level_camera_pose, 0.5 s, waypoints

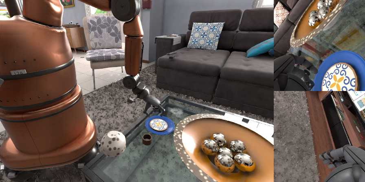R -437 264 237, 0 100 0, 15 0 -99, 81, tips 13 -10 103, 18 89 104, 3 90 105, -11 90 102. L 86 425 564, 8 100 -3, -96 8 26, 38, tips 12 -5 95, 13 -74 96, 6 -36 62, -8 -34 55. Camera 849, 0 45 89, 100 1 0
R391566309500600500515500401081t500500500i500500500m500500500r500500500 L521606391508600497404508526038t500500500i500500500m500500500r500500500

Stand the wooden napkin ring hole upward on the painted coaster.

L521606391507600498404507526068t501520504i502480499m498477529r498492525
